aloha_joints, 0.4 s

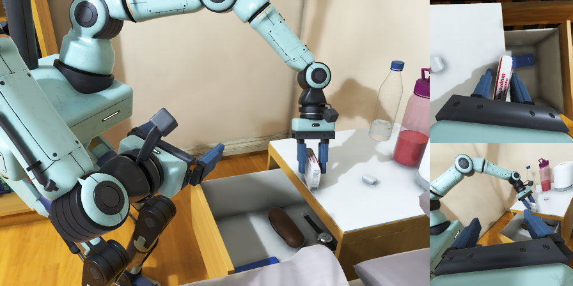R joints 15 40 -1 89 58 86 52, 371 -98 496, -7 99 -12, 97 4 -24, 94. L joints 13 56 -5 63 20 42 86, 501 248 279, 21 -37 -91, -87 -50 0, 40. Torso joints 191. Camera 660 -524 787, -42 75 -50, 87 49 0
[0.229, 0.976, -0.088, 1.097, 0.340, 0.734, 1.502, 0.43, 0.265, 0.701, -0.011, 1.553, 1.004, 1.498, 0.904, 1.00, 0.191]

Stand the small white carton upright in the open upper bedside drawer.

[0.229, 0.976, -0.089, 1.097, 0.340, 0.735, 1.502, 0.36, 0.265, 0.701, -0.011, 1.553, 1.004, 1.498, 0.904, 1.00, 0.191]
